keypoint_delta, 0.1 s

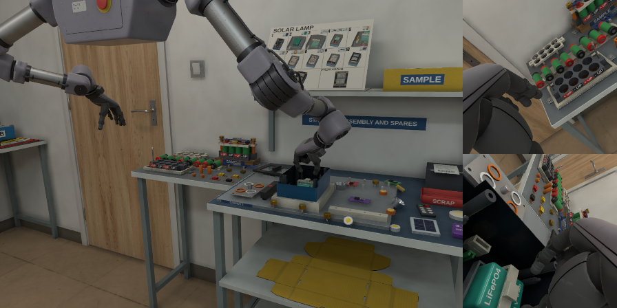R 258 347 1174, 19 91 37, -76 -11 64, 23, tips 15 19 124, 23 71 126, 5 44 74, -11 40 66, -27 38 59. L -496 203 1416, 0 100 0, -47 0 -88, 96, tips 15 12 123, 26 -105 124, 5 -106 125, -16 -106 122, -40 -102 103. Base. Camera 451, -1 23 97, 100 3 0

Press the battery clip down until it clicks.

R511493517469512473488516462t500508500i499489500m500500500r500500500l500501500 L500500500t500500500 B500500500
